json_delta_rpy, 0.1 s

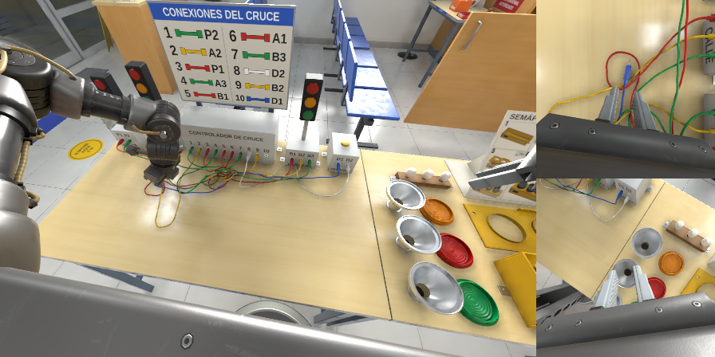R 441 -373 297, 30 30 -91, 71 -71 0, 26. L 495 445 63, 9 44 -89, 98 -21 0, 25. Base. Camera 125 13 613, 62 10 -78, 16 -99 0

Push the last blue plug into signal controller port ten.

{"left": {"position": {"x": -0.2, "y": 0.3, "z": -0.7}, "rotation": {"roll": -0.2, "pitch": 0.1, "yaw": 0.0}}}
